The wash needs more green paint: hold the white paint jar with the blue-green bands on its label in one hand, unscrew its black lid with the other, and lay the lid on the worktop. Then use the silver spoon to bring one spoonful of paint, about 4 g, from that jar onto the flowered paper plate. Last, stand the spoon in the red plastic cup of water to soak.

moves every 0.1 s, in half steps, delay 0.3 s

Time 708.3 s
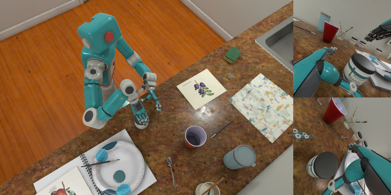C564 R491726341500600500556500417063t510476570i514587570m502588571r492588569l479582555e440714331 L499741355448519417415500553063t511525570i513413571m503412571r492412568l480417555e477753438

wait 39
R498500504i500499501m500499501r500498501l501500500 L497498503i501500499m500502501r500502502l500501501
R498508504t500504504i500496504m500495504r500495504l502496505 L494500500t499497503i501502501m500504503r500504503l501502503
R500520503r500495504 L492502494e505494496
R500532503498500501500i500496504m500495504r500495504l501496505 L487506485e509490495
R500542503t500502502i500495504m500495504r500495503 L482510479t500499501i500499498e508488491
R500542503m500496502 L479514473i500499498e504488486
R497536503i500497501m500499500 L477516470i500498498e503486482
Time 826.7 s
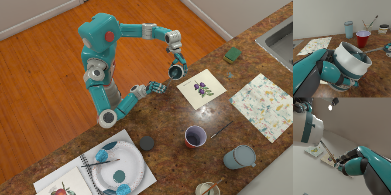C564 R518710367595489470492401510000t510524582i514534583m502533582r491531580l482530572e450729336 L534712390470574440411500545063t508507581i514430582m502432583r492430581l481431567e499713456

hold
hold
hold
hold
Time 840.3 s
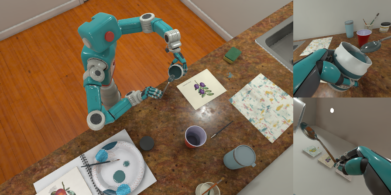C564 R514705357595489471494402518000t510524582i514534583m502533582r491531581l482530572e439723331 L533711391471576442410500544063t508507581i514430582m502432583r492430581l481431567e497703461

hold
hold
hold
hold
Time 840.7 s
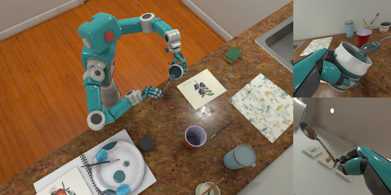C564 R514705357595489471494402518000t510524582i514534583m502533582r491531581l482530572e439723332 L533711391472576442410500544063t508507581i514430582m502432583r492430581l481431567e497703461

hold
hold
hold
hold
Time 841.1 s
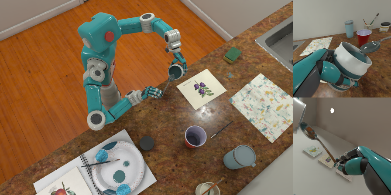C564 R514705357595489471494402518000t510524582i514534583m502533582r491531581l482530572e439723332 L533711391471576442410500544063t508507581i514430582m502432583r492430581l481431567e497703461

hold
hold
hold
hold
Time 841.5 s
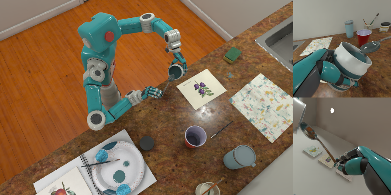C564 R514705357595489471494402518000t510524582i514534583m502533582r491531581l482530572e439723332 L533711391471576442410500544063t508507581i514430582m502432583r492430581l481431567e497703461

hold
hold
hold
hold
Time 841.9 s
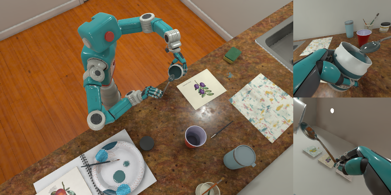C564 R514705357595489471494402518000t510524582i514534583m502533582r491531581l482530572e439723332 L533711391471576442410500544063t508507581i514430582m502432583r492430581l481431567e497703461

hold
hold
hold
hold
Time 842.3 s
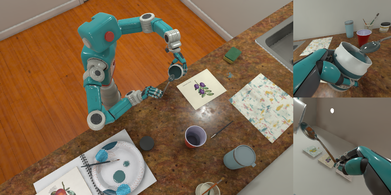C564 R514705357595489471494402518000t510524582i514534583m502533582r491531581l482530572e439723332 L533711391471576442410500544063t508507581i514430582m502432583r492430581l481431567e497703461

R501498510494500502500
R507496518490500504500
R511496525485498507500
R513496531481498509500
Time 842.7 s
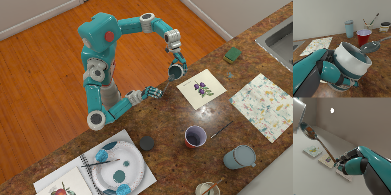C564 R514705358595489471494402518000t510524582i514534583m502533582r491531581l482530572e439723332 L533711391471576442410500544063t508507581i514430582m502432583r492430581l481431567e497703461

R513496531481498509500
R511500528485500507500
R507502520491500505500
R503504516494500502500
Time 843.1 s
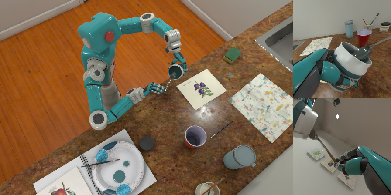C564 R517705363596491473499404529000t510525582i514534583m502533582r491531581l482530572e442724332 L533711391471576442410500544063t508507581i514430582m502432583r492430581l481431567e497703461

R501506510
R499508508
hold
R500502506
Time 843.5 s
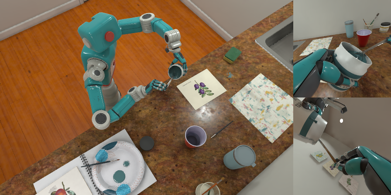C564 R519706366596492473502407535000t510525582i514534583m502533582r491531581l482530572e444725333 L533711391471576442410500544063t508507581i514430582m502432583r492430581l481431567e497703461

hold
R497500503503500497500
R496506501510500494500
R497512503521500490500
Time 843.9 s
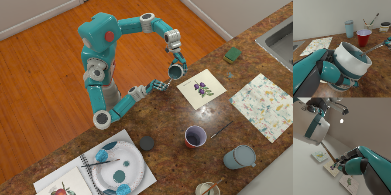C564 R519707367596492473502406535000t510525582i514534583m502533582r491531581l482530572e445726333 L533711391472576442410500544063t508507581i514430582m502432583r492430581l481431567e497703461

R497516503528500486500
R498516504528500484500
R498510501525500486500e523518514
R497502500518500490500
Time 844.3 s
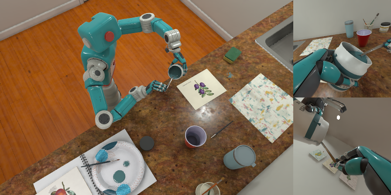C564 R519709367596490472497403525000t510525582i514534583m502533582r491531581l482530572e447729334 L533711391472576442410500544063t508507581i514430582m502432583r492430581l481431567e497703461

R494496500509500495500
R496494501
hold
hold
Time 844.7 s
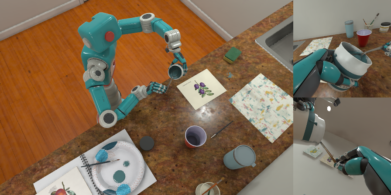C564 R519711366595486470489401510000t510525582i514534583m502533582r491532581l482530572e450733337 L533711391471576442410500544063t508507581i514430582m502432583r492430581l481431567e497703461

hold
R497498503
hold
hold
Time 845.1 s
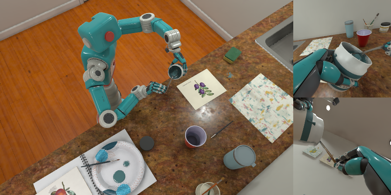C564 R519711366595486470489401509000t510525582i514534583m502533582r491532581l482530572e450732337 L533711391472576442410500544063t508507581i514430582m502432583r492430581l481431567e497703461

hold
hold
hold
hold
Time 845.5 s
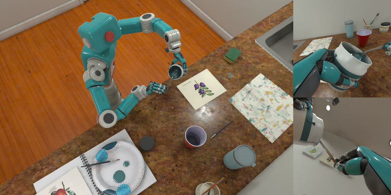C564 R519710366595486471489401509000t510525582i514534583m502533582r491532581l482530572e450732337 L533711391471576442410500544063t508507581i514430582m502432583r492430581l481431567e497703461

hold
hold
hold
hold
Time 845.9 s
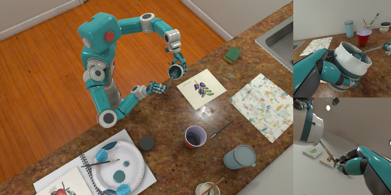C564 R519710366595486471489401509000t510525582i514534583m502533582r491532581l482530572e450732337 L533711391471576442410500544063t508507581i514430582m502432583r492430581l481431567e497703461

hold
hold
hold
hold
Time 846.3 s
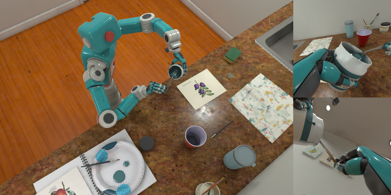C564 R519710366595486471489401509000t510525582i514534583m502533582r491532581l482530572e450732337 L533711391471576442410500544063t508507581i514430582m502432583r492430581l481431567e497703461

hold
hold
hold
hold
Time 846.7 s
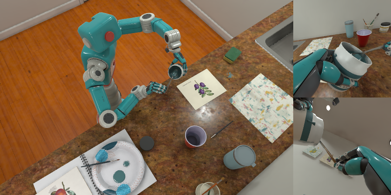C564 R519710366595486471489401509000t510525582i514534583m502533582r491532581l482530572e450732337 L533711391471576442410500544063t508507581i514430582m502432583r492430581l481431567e497703461

hold
hold
hold
hold
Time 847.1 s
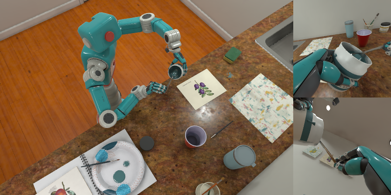C564 R519710366595486471489401509000t510525582i514534583m502533582r491532581l482530572e450732337 L533711391471576442410500544063t508507581i514430582m502432583r492430581l481431567e497703461

hold
hold
hold
R497496500
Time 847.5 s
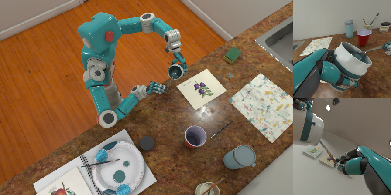C564 R519710366595486471489401509000t510525582i514534583m502533582r491532581l482530572e450732337 L533711391471576442410500544063t508507581i514430582m502432583r492430581l481431567e497703461

R496496498
R492496497
R489494491500502500500
R487492485
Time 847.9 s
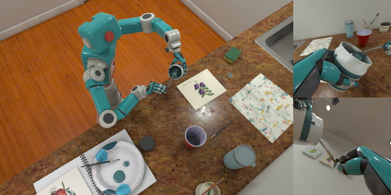C564 R519710366595486471489401509000t510525582i514534583m502533582r491532581l482530572e450732337 L533711391471576442410500544063t508507581i514430582m502432583r492430581l481431567e497703461

R484492482500502500500
R481492475500504500500
R477490467
R475490459499506498500
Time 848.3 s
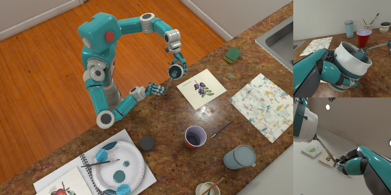C564 R517709363594486470489401509000t510525582i514534583m502533582r491532581l482530572e448731335 L533711391471576442410500544063t508507581i514430582m502432583r492430581l481431567e497703461

R474492451499510498500
R473494447500514500500
R471496443500516500500
R470500438500518500500 L494500502498500501500
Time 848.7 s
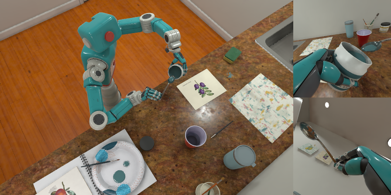C564 R512708355593486466489401510000t510525582i514534583m502533582r491532581l482530572e441726332 L533711390471576442410500544063t508507581i514430582m502432583r492430581l481431567e497703461

R469500437500520500500 L492502499497500503500
R468502435500522500500 L490504495494500502500
R465502435500524500500 L489508494490500504500
R461504436500524500500 L484512490487500506500
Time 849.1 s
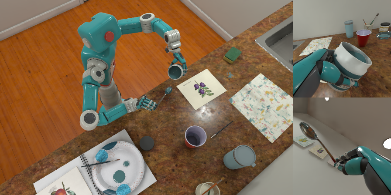C564 R506708341588486455490401511000t510525582i514534583m502533582r491532581l482530572e432720331 L533712390471576442410500544063t508507581i514430582m502432583r492430581l481431567e497703461

R456504437500524500500 L481514487485502507500
R453506440499524498500 L478516484485502507500
R452506441500522497500 L477516483484500509500
R449506444502522499500 L477518483484500509500
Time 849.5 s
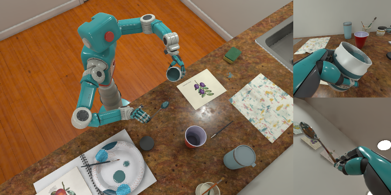C564 R499709327580486441492401513000t510525582i514534583m502533582r491532581l482530572e425713331 L531714388468570436410500545063t508507581i514430582m502432583r492430581l481431567e498705462

R447508448500524500500 L478518484484502509500e502520499
R444508451500524500500 L478516484484502509500e500518500
R442508452500522500500 L478516484481502509500
R439508455500522500500 L476518481484500509500
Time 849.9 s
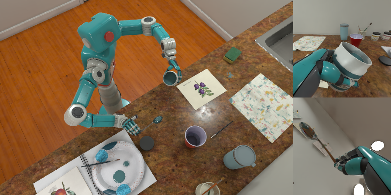C564 R488710314569486429494401514000t510525582i514534583m502533582r491532581l482530572e420707332 L527718383463560429411499545063t508507581i514430582m502432583r492430581l481431567e498710463

R436508457500522500500e480494507 L476516478485500507500
R435508461500522500500e484498506 L472516474485502507500
R433510463500522500500 L468518472485502507500
R433510466500522500500 L465518469487500506500
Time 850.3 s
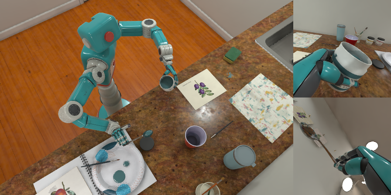C564 R476712303556486419497401515000t510525582i514534583m502533582r491532581l482530572e416703334 L522721378459549423411499546063t508507581i514430582m502432583r492430581l481431567e499714463

R434510470500522500500 L463518466488500505500
R438510474500520500500e484502506 L461518465490500506500
R443508478500516500500e481510506 L460518463490500506500
R452506484501514504500e480508507 L460518463488502505500
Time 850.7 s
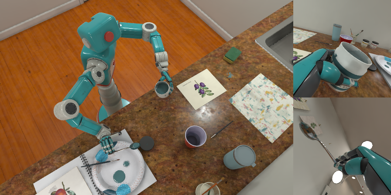C564 R461715294543486411499401515000t510525582i514534583m502533582r491532581l482530572e412701336 L516725371457538419412500547063t508507581i514430582m502432583r492430581l481431567e499718460

R460506487502512509500e485500507 L460516466488502505500
R471506491505510515500 L460516466490500506500
R480506496507506518500 L461516465490500506500
R490506501508504522500 L463518463488500505500
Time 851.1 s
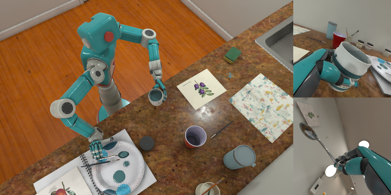C564 R450717289532487406503401514000t510525582i514534583m502533582r491532581l482530572e408702337 L508729363454530416412500548063t508507581i514430582m502432583r492430581l481431567e498724454

R498506501510504526500 L461518465488500505500e476534460
R503506503511502531500 L463518466490500506500e476526463
R505506503510502533500 L465520469491502505500e477522464
R508508503510504533500 L471524475491502505500e479518470
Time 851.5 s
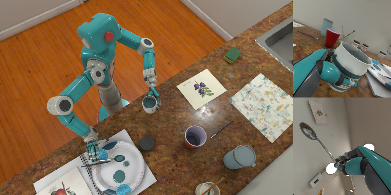C564 R447719288529497404518402509000t510525582i514534583m502533582r491532581l482530572e406699339 L501733354453521414412500548063t508507581i514430582m502432583r492430581l481431567e494734447

R508510503513504534500 L476526481493500504500e482516476
R511512504512504532500 L484530488e484512482
R511512504509504532500 L489532494497500500500e487510488
R511512504509504529500 L494530500e491508492
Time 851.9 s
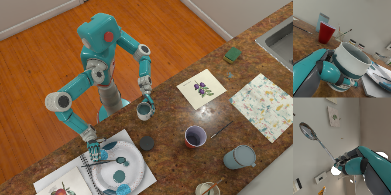C564 R448721288526512404541409500000t510525582i514534583m502533582r491532581l482530572e406693342 L494738348452513413413499549063t508507581i514430582m502432583r492430581l481431567e489740440

R510510502508506525500 L497528503
R508506503506504519500 L498522504
R505504503505502515500 L497514503
R503504503504502510500 L497508503
